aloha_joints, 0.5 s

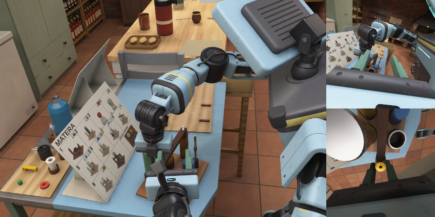R joints 125 -14 -103 56 -72 83 152, 512 127 182, 0 0 -100, -100 -9 0, 27. L joints 43 51 17 117 -49 75 -36, 407 281 384, 20 -98 -7, -98 -21 5, 57. Torso joints 431. Base. Camera 254 812 909, 25 -78 -57, -96 -25 -8
[0.743, 0.891, 0.303, 2.036, -0.863, 1.312, -0.628, 0.52, 2.183, -0.240, -1.806, 0.979, -1.255, 1.450, 2.660, 0.24, 0.431, 0.000, 0.000, 0.000]

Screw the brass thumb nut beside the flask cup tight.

[0.742, 0.891, 0.303, 2.036, -0.863, 1.312, -0.628, 0.52, 2.186, -0.239, -1.804, 0.980, -1.253, 1.452, 2.678, 0.34, 0.431, 0.000, 0.000, 0.000]
